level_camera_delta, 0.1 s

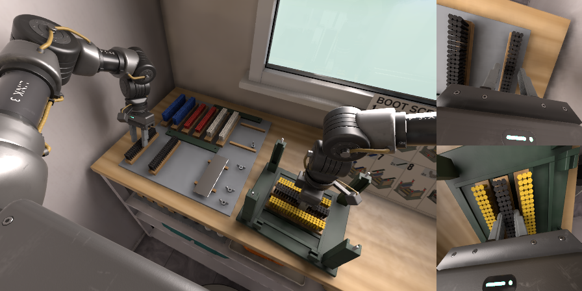R 254 571 273, 4 100 -2, -52 0 -85, 20. L -295 575 521, -13 95 -28, -90 0 43, 39. Base. Camera 631, 0 76 65, 100 0 0

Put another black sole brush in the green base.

R502502499500500499480 L499513497500500500500 B500500500
